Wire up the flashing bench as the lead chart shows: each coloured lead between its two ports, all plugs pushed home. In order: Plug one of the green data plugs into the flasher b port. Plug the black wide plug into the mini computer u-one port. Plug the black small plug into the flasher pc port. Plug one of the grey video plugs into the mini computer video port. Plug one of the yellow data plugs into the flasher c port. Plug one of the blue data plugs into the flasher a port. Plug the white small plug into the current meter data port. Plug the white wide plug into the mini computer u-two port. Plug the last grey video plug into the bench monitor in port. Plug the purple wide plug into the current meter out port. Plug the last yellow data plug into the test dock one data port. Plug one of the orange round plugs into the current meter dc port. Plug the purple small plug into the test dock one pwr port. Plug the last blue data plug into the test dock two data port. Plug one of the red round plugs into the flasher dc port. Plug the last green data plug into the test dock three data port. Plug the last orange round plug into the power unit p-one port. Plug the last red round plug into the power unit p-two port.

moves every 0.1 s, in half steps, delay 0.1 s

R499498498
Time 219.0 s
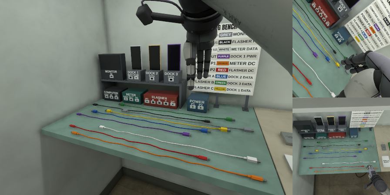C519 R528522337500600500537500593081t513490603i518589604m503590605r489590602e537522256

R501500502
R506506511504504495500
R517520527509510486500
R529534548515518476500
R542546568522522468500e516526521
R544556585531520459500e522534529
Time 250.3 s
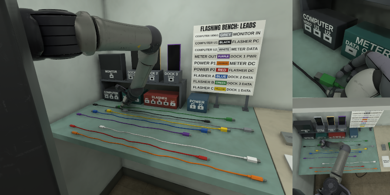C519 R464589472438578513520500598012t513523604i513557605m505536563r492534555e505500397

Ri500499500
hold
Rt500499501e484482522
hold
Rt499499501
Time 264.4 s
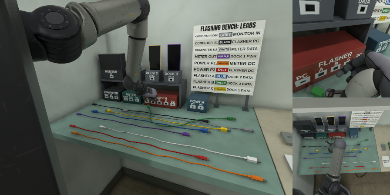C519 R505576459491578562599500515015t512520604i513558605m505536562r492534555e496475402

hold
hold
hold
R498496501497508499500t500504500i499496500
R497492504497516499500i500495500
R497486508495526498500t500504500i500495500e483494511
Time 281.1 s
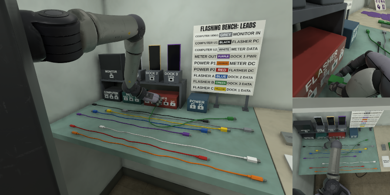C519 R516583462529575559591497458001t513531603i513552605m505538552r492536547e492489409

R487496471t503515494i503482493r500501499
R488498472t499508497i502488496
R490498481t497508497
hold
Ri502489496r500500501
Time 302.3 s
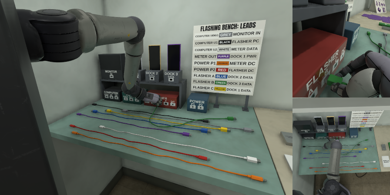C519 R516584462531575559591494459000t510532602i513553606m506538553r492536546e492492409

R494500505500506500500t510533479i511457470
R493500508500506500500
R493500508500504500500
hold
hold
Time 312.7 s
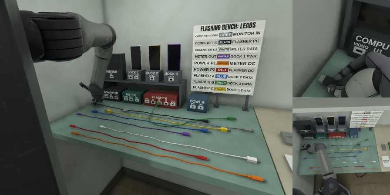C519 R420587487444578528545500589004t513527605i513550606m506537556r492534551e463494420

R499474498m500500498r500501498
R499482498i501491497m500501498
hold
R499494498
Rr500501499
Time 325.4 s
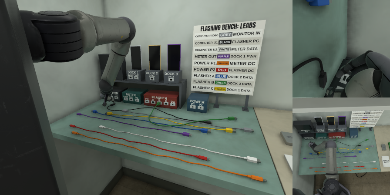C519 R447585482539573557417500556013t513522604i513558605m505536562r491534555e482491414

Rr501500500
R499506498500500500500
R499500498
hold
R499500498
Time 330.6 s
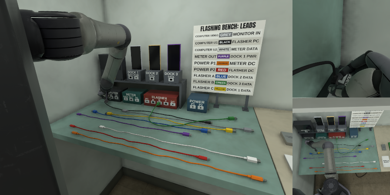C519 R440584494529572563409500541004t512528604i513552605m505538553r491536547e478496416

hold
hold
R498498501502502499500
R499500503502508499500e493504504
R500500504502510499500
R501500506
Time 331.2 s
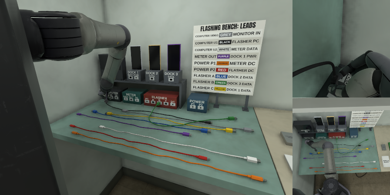C519 R440584495530571563410500543004t512528604i513552605m505538553r491536547e477496416

R502498508
R505496509t502509498
R505496509
R504496507
R504498507t500511497
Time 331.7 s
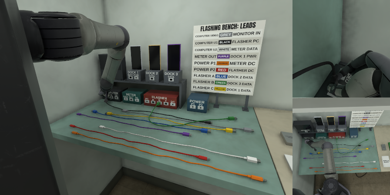C519 R440584496532571563411500545004t513528605i513552605m505538553r491536547e476497417

Rt500513496i502489497
Rt500514495i502487496r500501499
Rt500516494i502485495
Rt500517494i502483494
Rt500518493i503481493
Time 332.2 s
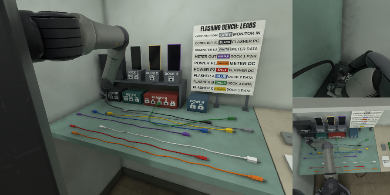C519 R441584497531571563411500545003t514530604i513553605m505538553r491537547e476497417

Rt501520492i504479492
R505498504502498499500t503532483i507469483r500499501
R507498505502494499500t504539475i508462475
R508498507i506462474
R511498508500494500500t505539475
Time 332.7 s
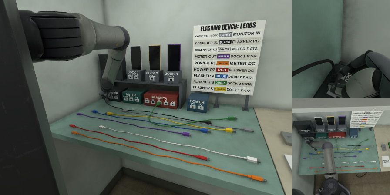C519 R441584497530571563410500543002t514531604i513552605m505538553r491536547e477498417

R512498510i509461473r500501499
R511498512
R511498512
R514498513t504536476
R513500511
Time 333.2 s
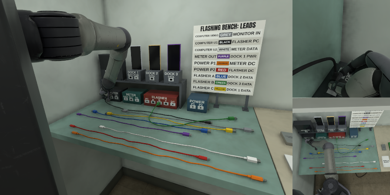C519 R441584498529572564409500541001t515532604i513554605m505538553r491537546e478499416

hold
Rt502534478i510458472m500500499
Rt501533479i510457471
Rt500532480i510456471
hold
hold
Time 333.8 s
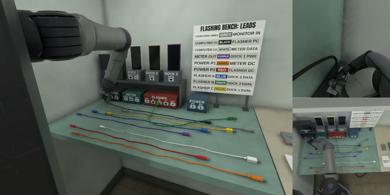C519 R442584498528572564409500541000t516535602i512556605m505538552r491537546e478499416

R508498503502498499500
R507498501503494501500
R509498500503492501500
R509498500502492499500t500531480i510456470
R509498500
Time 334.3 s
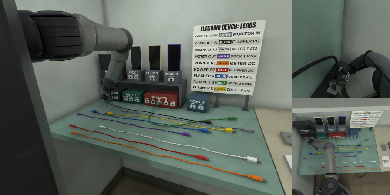C519 R442584498526571565407500538000t515535603i512556605m505538552r491537546e480500415

hold
hold
Rt500531481
hold
hold
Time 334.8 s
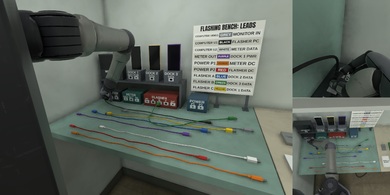C519 R442584497525571566406500535000t514535603i512556605m505538552r491537546e482501415

R509498504
R513498507
R515498510
R515500512
R516500514
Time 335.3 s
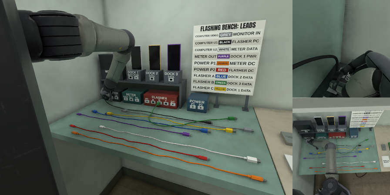C519 R442584497525571566406500535000t514534603i513556605m505538552r491537546e482501414

R519500515
R519500515
Rt499530482i509455471
hold
hold
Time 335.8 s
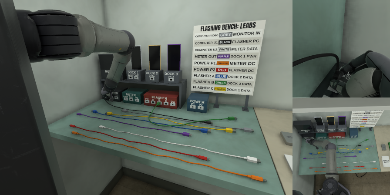C519 R443584498524571566406500535000t514536602i513557605m505538552r491537546e482502414

hold
R508500507
R505500502
R504500500t499528483i509453469
hold
hold
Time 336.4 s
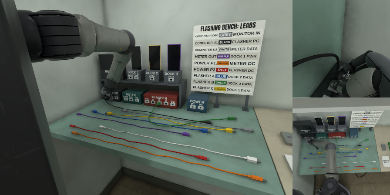C519 R443584498525571566406500535000t513536602i513557605m505538552r491537546e482501414

hold
R508498507
R511498508
R512498510
R515498510
R515500512
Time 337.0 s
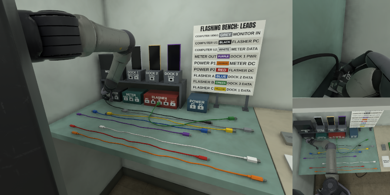C519 R443584498525571566406500535000t512536602i513557605m505538552r491537546e482501414

R516500514
R517500516
R518500518
hold
hold
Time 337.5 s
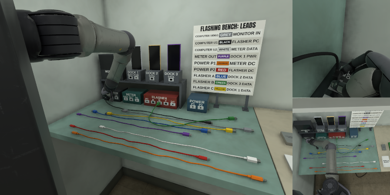C519 R443584498524571566406500535000t512536602i513557605m505538552r491537546e482502414

Rt506532478i508456474
hold
hold
Ri509454473
Rt503529481i509453472
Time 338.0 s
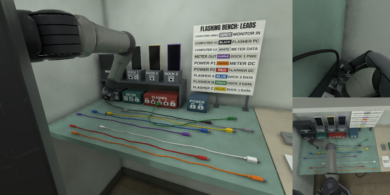C519 R444584499524571566406500535000t515539601i513560606m505538552r491537546e482503414

R511500508t501523486i508456477
R505500502t499517491i507459481
R504498498t497513494i506462485
R499498494t497511495i506465487
R499498494t498508496i503477494
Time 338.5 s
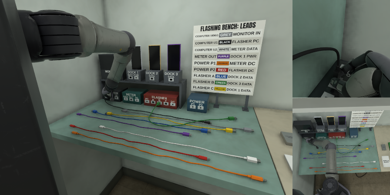C519 R444584499525571566406500535000t515537602i513559606m505538552r491537546e482502414

R502500495t501505497i500497499
R502500495500502500500t503504498i500505500
Rt503502498i500506499
R500498496t502499499i500505499
Ri500503500
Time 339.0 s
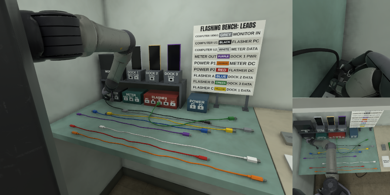C519 R444584498525571566407500536002t516537602i512564606m505538552r491537546e482501414

hold
Rt499491502i500498500m500499503r500499503
Rt498489503i500494500m500498506r500498505
Rt497488503i500493500m500499507r500498506
Ri500495500m500499506r500498506
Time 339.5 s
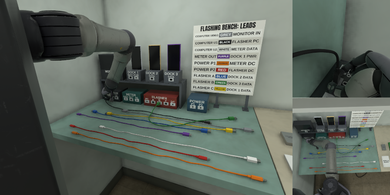C519 R444584498525571566407500536009t515528603i512563606m505536556r491535550e482501414

Ri501495499m500501504
Rm500500502
R495498496t500499500i501495499m500501501
R490498494
R484496490
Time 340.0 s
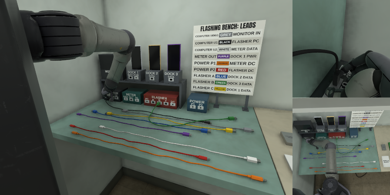C519 R443584498525571566407500536014t513522604i513560605m505536561r491534555e482501414

R481496490i500495500
R484496490i500497500
Ri499499500
Ri500502500
Rt500499500m500500501
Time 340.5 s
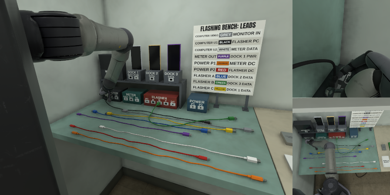C519 R441584497525571566407500536012t513522604i513556605m505537561r491534555e480499415

Rt500501500i500498500r500500501
Rt500505500i500495500
hold
Ri500495500
Rt500504500i501495500
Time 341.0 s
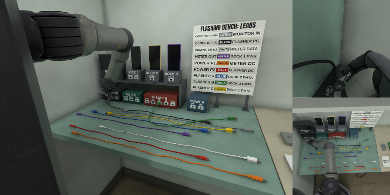C519 R441584497525571566407500536007t513525604i513553605m505537562r491534556e480499415

Rt500504500i500499500
Rt500502499i501497499
Rt500509497i501490496m500500499r500500498
Rt501515494i503483493m500500497
Rt501517494i503481493r501500497
Rm500500497
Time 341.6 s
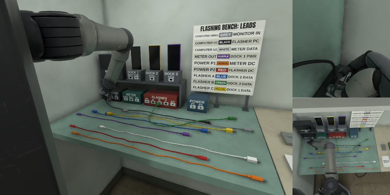C519 R441584497525571566407500536004t513528604i514551605m505537560r491534554e480499415

Rm500500497r500500498
Rt502517494r500500498
Rm500500497r500500498
hold
Rm500500498r500500498
Rm500500498r500500498
Rt503523490i504477489r500501498
R503498501t505535480i507466478m500501498
R504498503t506538476i509463474r500501499
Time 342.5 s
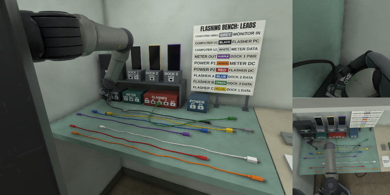C519 R441584497525571566407500536003t513528604i514550605m506537554r492534549e480499415

R505498506t506538476i509462473r500501499
R508498507
R510498511t505537477
R513500511r500501499
R514500513
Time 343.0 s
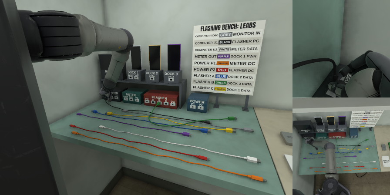C519 R441584497525571566407500536002t514530603i513552605m506538553r492535548e480500415

R514500513
hold
R511500512t504535479i510459472
hold
hold
hold
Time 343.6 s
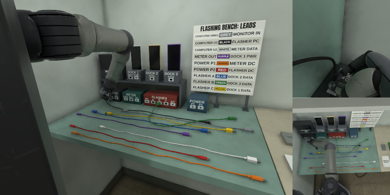C519 R442584498525571566406500535001t515532603i513553605m506538553r492536547e481501415

R505500506t502531482i509461475
R502500499t501527486i508464480
R497498495t500524489i507467483
R495498491t500522490i506469484
Rt500521491i506471486
Rt500521491i505472487
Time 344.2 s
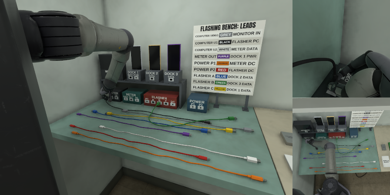C519 R441584498525571566407500536002t514530604i513552605m506538553r492536547e481500415

R499498494t501520491i505473487
Ri505474488
Rt501520492
Rt501519492i504475488
Rt500510497i502487496
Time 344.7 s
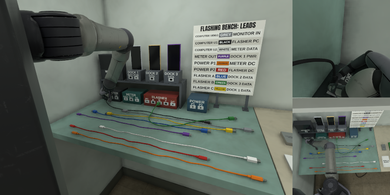C519 R441584497525571566407500536003t513529604i513552606m506538553r492536547e480500415

Rt501500500i501500500
Rt501499500i500501500
Rt500498500i500502500
Rt500496500i500503500
Rt500494500i500504499m500499502r500499502
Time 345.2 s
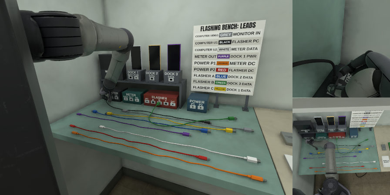C519 R441584497525571566407500536006t513528604i513555606m506538553r492536547e480500415

Rm500499505r500498505
Ri499502499m500498506r500498506
Ri499500500m500499506r500499505
Rm500500505r500500504
hold
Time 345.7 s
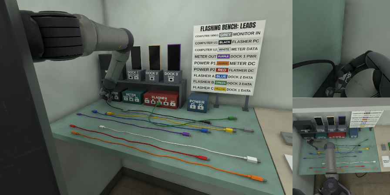C519 R441584497525571566407500536013t513522604i513558605m506536559r492534552e480499415

Rr500500502
hold
hold
R494478488
R493458474500502500500
R509442452500512500500
